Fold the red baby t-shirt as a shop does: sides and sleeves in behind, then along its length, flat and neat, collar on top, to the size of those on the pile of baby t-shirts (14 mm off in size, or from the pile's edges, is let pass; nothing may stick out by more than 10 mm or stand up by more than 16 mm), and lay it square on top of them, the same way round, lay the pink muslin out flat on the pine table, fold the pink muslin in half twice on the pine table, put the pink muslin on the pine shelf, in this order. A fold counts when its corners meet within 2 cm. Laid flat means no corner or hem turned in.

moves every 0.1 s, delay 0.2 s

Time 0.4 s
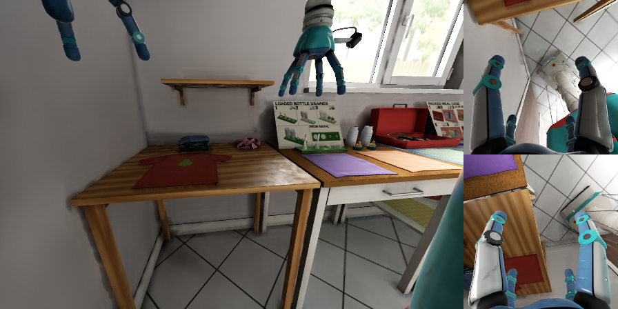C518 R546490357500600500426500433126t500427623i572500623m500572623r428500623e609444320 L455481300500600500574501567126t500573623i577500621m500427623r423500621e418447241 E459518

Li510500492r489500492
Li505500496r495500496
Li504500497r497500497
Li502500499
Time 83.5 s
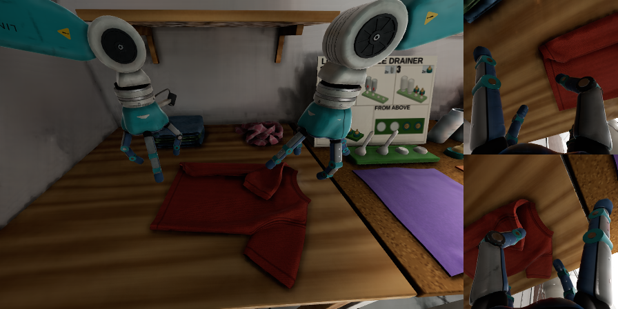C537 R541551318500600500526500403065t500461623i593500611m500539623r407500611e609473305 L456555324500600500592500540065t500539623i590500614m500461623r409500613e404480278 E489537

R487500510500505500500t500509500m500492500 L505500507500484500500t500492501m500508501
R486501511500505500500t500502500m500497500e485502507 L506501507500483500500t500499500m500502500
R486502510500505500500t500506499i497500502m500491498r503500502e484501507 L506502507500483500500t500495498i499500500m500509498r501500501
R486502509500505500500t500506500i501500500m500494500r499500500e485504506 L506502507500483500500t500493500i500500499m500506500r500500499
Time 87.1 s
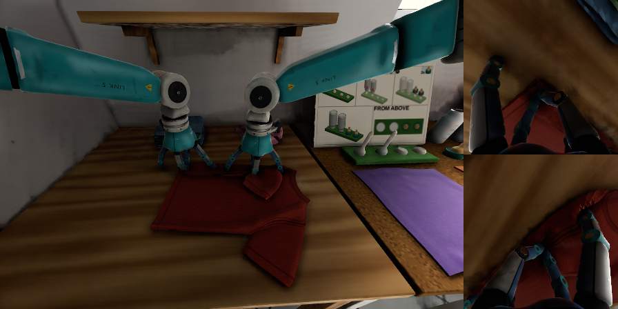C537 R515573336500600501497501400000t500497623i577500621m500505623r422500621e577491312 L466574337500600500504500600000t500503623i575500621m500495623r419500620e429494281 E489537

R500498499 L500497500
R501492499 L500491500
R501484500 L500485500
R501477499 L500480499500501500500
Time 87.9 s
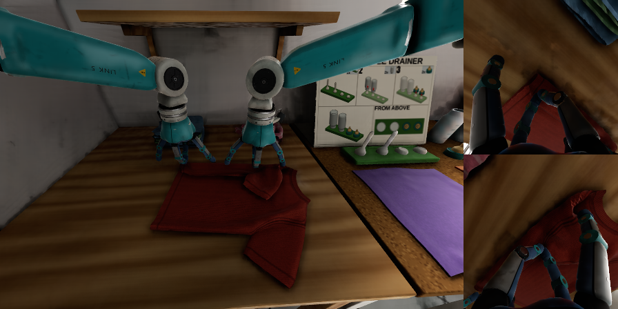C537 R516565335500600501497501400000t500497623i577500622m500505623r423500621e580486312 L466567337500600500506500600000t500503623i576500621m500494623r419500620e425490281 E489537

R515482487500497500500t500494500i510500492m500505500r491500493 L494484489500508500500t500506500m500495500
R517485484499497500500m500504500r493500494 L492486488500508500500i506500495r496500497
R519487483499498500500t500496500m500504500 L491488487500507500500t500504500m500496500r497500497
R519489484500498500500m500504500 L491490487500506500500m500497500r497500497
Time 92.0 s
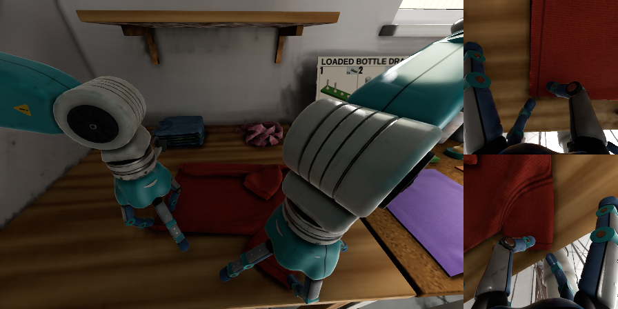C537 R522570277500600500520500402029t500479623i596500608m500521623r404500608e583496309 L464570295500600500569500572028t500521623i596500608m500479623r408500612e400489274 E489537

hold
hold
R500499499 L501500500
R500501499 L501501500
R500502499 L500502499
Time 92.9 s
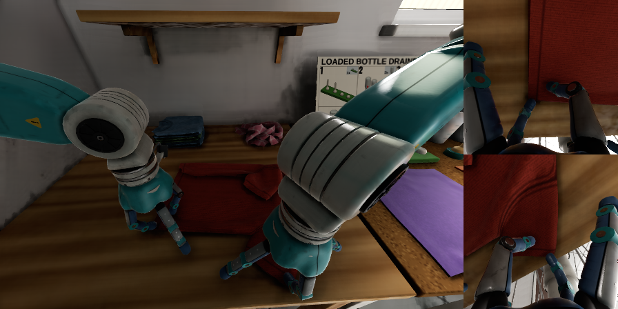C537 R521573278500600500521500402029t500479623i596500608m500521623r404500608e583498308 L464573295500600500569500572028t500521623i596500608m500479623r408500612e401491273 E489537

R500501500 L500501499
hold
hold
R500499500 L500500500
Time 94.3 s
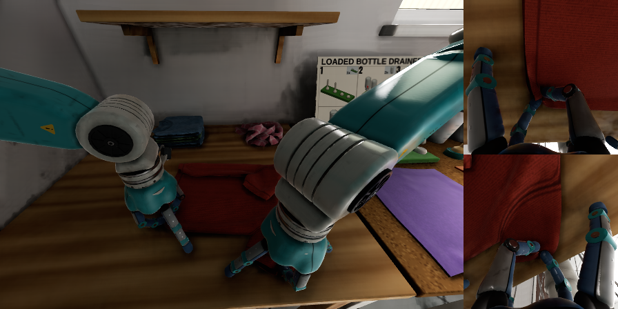C537 R521574279500600500521500402005t500489619i588500615m500508618r412500616e584498308 L465575296500600500569500572004t500510619i588500615m500493618r414500617e402492274 E489537

Rt500502500i494500503m500497500 L501499501i494500503m500503499
R500498501t500502500i494500503r503500502 L502499501t500497499i495500503m500503499
Rt500502500i495500502m500497500r504500502 Lt500497499i495500502m500504499
R500499501t500503499m500497499 L501498500i496500502
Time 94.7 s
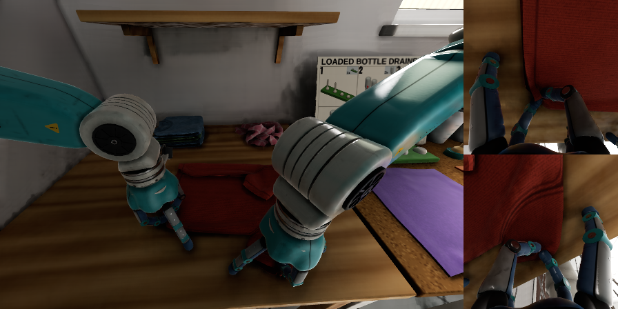C537 R521575280500600500520500402001t500491619i580500619m500506618r420500620e583498308 L466575297500600501569499572001t500509620i580500619m500494618r417500619e403492274 E489537

Rt500504499i498500501m500496498r501500500 Lt500497499
Rr501500500 Lm500505498
Rr501500500 Lt500496499
Rt500504498m500495498
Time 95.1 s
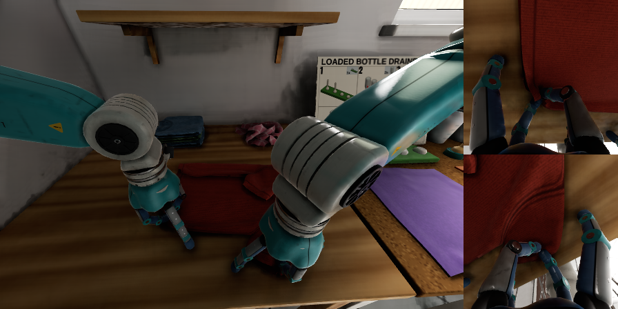C537 R521575281500600500520500402000t500492620i575500622m500505619r423500621e584498308 L466575297500600501569500572001t500508620i576500622m500494619r418500619e403492274 E489537

Lm500506497
Lt500496498
Rt500505498
R500498499m500494497
R500495500 L500498500
R500491501 L500497500
R500487502t500505497 L500495500
R500485503 L500493500t500495498
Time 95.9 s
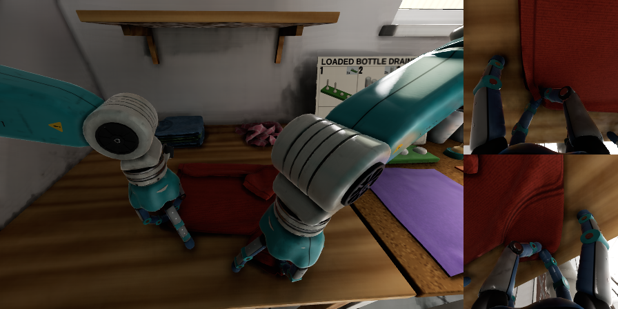C537 R521574281500600500520500402000t500492621i575500622m500505620r424500622e584498308 L466575297500600500569499572000t500508621i575500622m500494620r418500619e403492274 E489537

R500485503 L500493501
R500486502 L500494501
R500488501e500490504 L500495500m500507496
R500491501 L500496500t500495497m500508496
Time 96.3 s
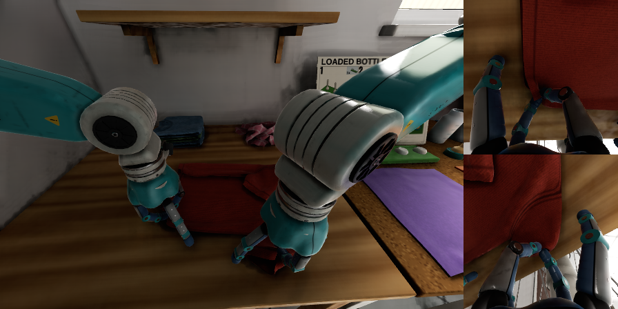C537 R521568282500600500520500402000t500492621i575500622m500505620r424500622e584494309 L466573298500600500569500572000t500507621i575500622m500494620r418500619e403491274 E489537

hold
hold
hold
hold
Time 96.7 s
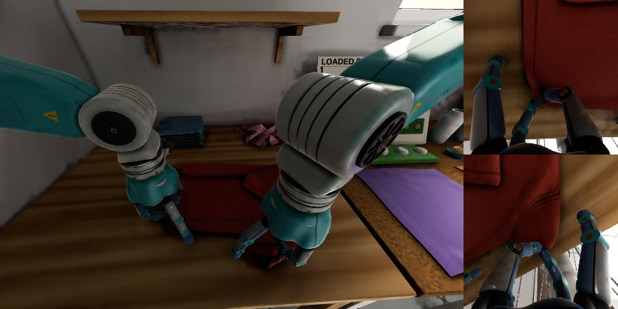C537 R521565282500600500520500402000t500492621i575500622m500505620r424500622e584491310 L466572298500600500569500572000t500508621i575500622m500494620r417500619e403490275 E489537

hold
hold
hold
hold
hold
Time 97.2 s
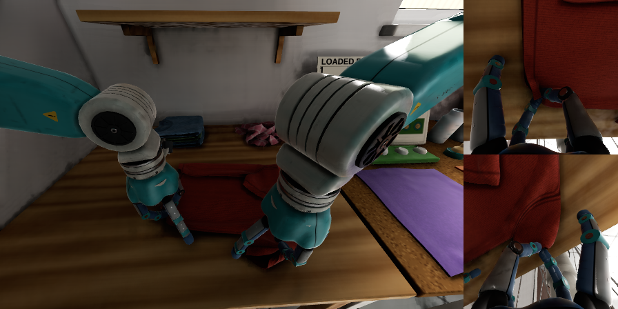C537 R521566282500600500520500402000t500492621i575500622m500505620r424500622e584491310 L466572298500600500569500572000t500508621i575500622m500494620r417500619e403490275 E489537

hold
hold
Rt500499503i521500487m500503504r479500487
hold
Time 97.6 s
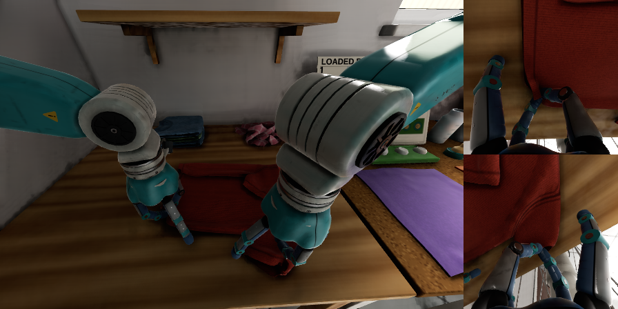C537 R521566282500600500520500402000t500494620i575500622m500503619r424500622e584491310 L466572298500600500569500572000t500508621i575500622m500494620r417500619e403490275 E489537

Rt500501502m500501503
Rt500504500m500497501
R501495501t500501499m500499499 L501496500500498500500
R501490504501501500500t500505497i499500500m500493496r501500500 L501494501500495500500
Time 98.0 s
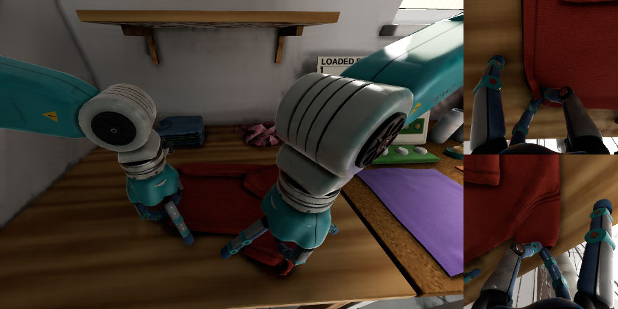C537 R521566282500600500520500402000t500493623i594500611m500506623r406500610e584491310 L466572298500600500569500572000t500508621i575500622m500494620r417500619e403490275 E489537

R501485509501503500500t500508495i497500503m500488492r504500503 L500492502500492500500
R501482512500504500500t500510495i495500504m500486492r505500504 L499491503500489500500
R501482515500504500500i495500504m500487493r505500504 L500491504500488500500
R501485515500504500500t500508496i495500504r505500504 L501492504500487500500
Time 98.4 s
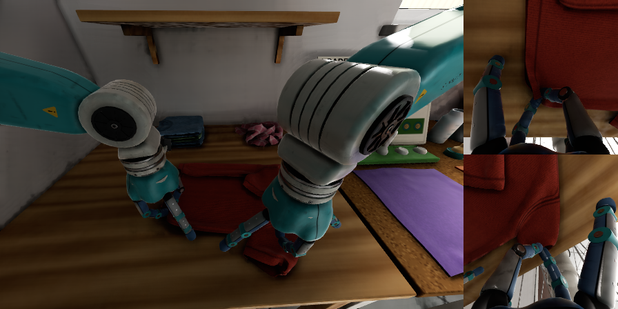C537 R521562284500600501519501402000t500495622i594500610m500505622r406500610e585489311 L466571298500600500564500577000t500508621i575500622m500494620r417500619e403490275 E489537

R501488517500505500500i495500504r505500504 L500494504500487500500
R501490518500506500500i494500504m500487492r506500504 L500495505500486500500
R501491518500506500500i494500504r506500504 L500496506500485500500
R501493518500505500500i496500502r506500504 L500496505500485500500
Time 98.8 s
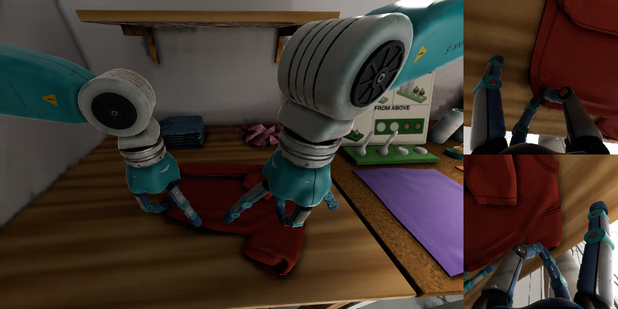C537 R521556291500600500512500401000t500495623i589500615m500504623r411500615e588484311 L466568300500600500549500587000t500508621i575500622m500494620r417500619e403490275 E489537

R501494519500505500500i496500502r506500503 L500496505500486500500
R500495519500506500500i496500502 L501497506500486500500
R500498520501506500500i495500502r503500502 L501498506500486500500
R501501521501506500500i496500502r504500502e502497500 L500499505500486500500
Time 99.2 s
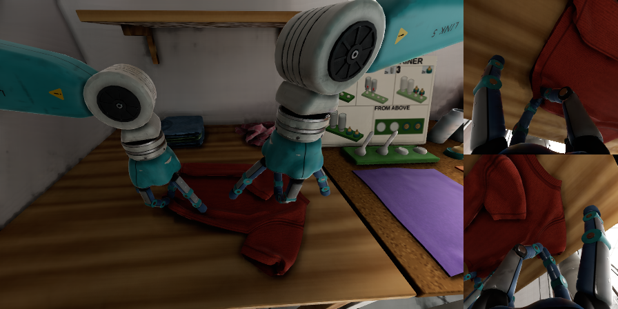C537 R522554299500600500504500400000t500495623i582500619m500504623r418500619e590481311 L466567303500600500529500596000t500508621i575500622m500494620r417500619e403490275 E489537

R502504522500506500500i496500502e501498500 L500500506500486500500
R502505522500506500500i497500501r501500500 L501500506500486500500
R501507521500505500500r501500500 L500500505500486500500
R501508519500505500500r501500500 L500501505500487500500
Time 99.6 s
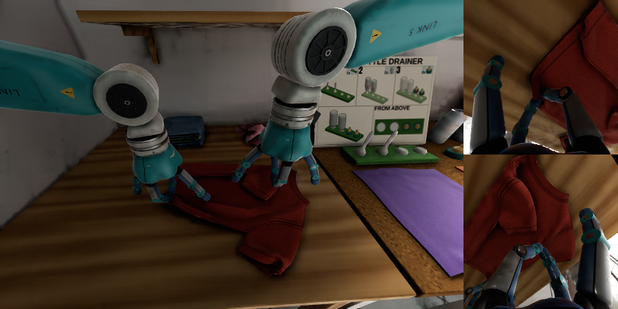C537 R522555309500600500495500400000t500495623i578500621m500504623r423500622e591481311 L466567306500600500508500600000t500508621i575500622m500494620r417500619e404492275 E489537

R501510518500505500500 L500502504500487500500
R501511517501505500500 L501502504500487500500
R500513515501505500500 L501502503501488500500
R500513513500504500500 L500502503501489500500
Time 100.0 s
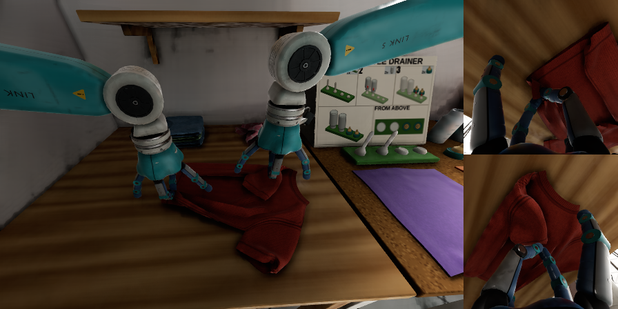C537 R522559318500600500487500401000t500495623i575500622m500504623r425500622e591482311 L466569308500600500488500599000t500508621i575500622m500494620r417500619e405493275 E489537

R501511510500503500500 L500501502500492500500
R501509507501503500500 L501500501500494500500
R501505503 L500500499500496500500
L500499499
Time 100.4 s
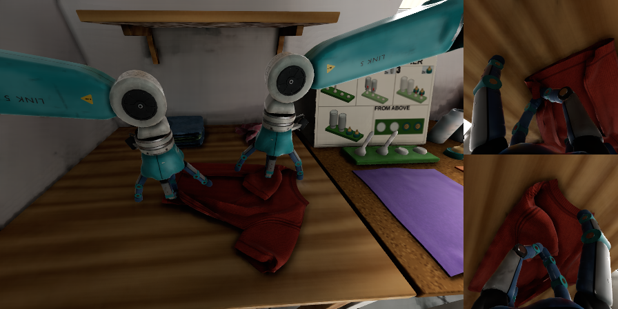C537 R522565324500600500481500402000t500495623i575500622m500504623r425500622e589486311 L466570310500600500472500596000t500508621i575500622m500494620r417500619e406495274 E489537

R500498499500500500500
hold
hold
R500495496500499500500t500507496i503500499m500490494r497500499 L500497498500503500500
R500491490500497500500t500503498i510500495m500496497r489500495 L500496497500507500500
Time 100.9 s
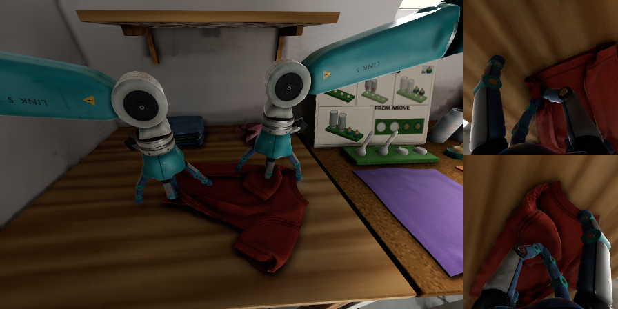C537 R522567325500600500479500402000t500495623i575500622m500504623r425500622e589487310 L466571310500600500469500595000t500508621i575500622m500494620r417500619e407495274 E489537

R500487483500495500500t500491500i515500491m500509500r485500491 L500495495500511500500
R500485478500494500500t500492501i514500491m500507501r488500492 L500494494500515500500
R499487474500493500500t500491501i510500493m500510501r491500494 L500495493500517500500
R499490471500492500500t500494501i507500495m500507501r492500493 L500495493500517500500
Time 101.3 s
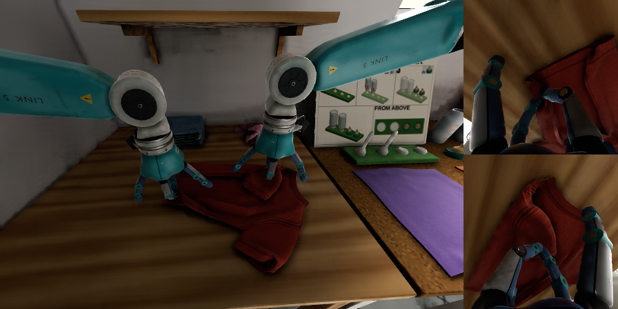C537 R522564321500600500483500401000t500494622i583500618m500506622r415500618e590485311 L466570309500600500478500598000t500508621i575500622m500494620r417500619e406495274 E489537

R498492470500492500500t500492500i505500496m500510500r494500495 L500495493500516500500
R497494469500492500500t500495500m500505500e496497502 L499495493500515500500
R496495467500491500500t500493500m500508500 L499496492500515500500
R496496466500491500500t500497500m500503500 L499497492500515500500
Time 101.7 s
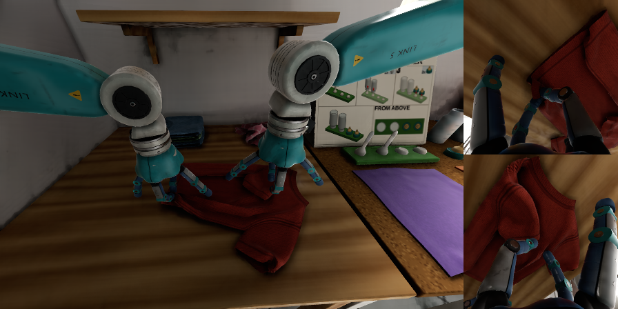C537 R522560309500600500494500400019t500483624i594500610m500516623r406500610e591484311 L466568306500600500503500600000t500508621i575500622m500494620r417500619e405493275 E489537

R496498466499491500500t500494500m500507500 L500497492501515500500
R496501468499491500500 L500498492501515500500
R496504470500491500500 L499500492500515500500
R496507472500491500500 L499501493500515501500
